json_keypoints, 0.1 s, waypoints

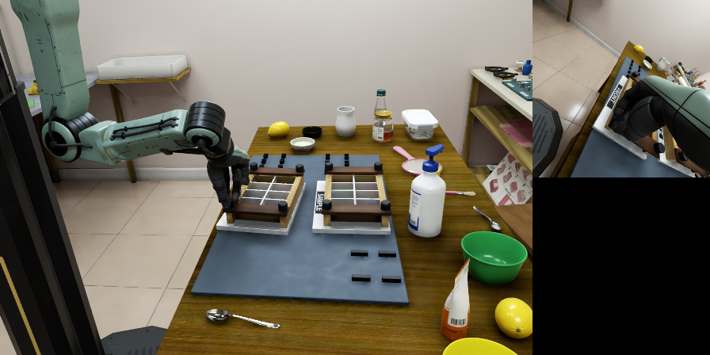R 359 -32 90, 0 0 -100, 41 91 0, 11, tips 20 42 148, 31 72 149, 8 72 150, -13 51 67. Base. Camera 306 -961 577, 14 89 -43, 98 -19 -7
{"arm": {"points": [358.1, -31.6, 209.7, 352.3, -45.8, 89.7, 365.0, -17.5, 89.8], "thumb": [20.2, 41.9, 148.0], "index": [31.3, 71.6, 149.1], "middle": [7.8, 72.4, 149.7], "ring": [-13.4, 51.4, 67.2]}, "base": [0.0, 0.0, 0.000]}

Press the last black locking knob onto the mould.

{"arm": {"points": [359.0, -31.4, 210.7, 355.5, -40.7, 90.7, 363.9, -22.5, 90.7], "thumb": [19.8, 41.3, 148.1], "ring": [-13.4, 50.6, 67.6]}, "base": [0.4, 0.0, 0.000]}
